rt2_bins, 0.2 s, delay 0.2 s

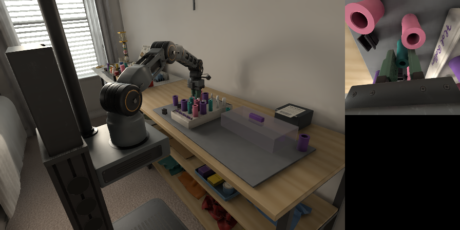R 621 232 62, -1 0 -100, 11 -99 0, 22. Base. Camera -175 -673 510, 50 75 -43, 81 -59 -8

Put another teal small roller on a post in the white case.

0 129 124 146 128 128 128 212 128 128 128
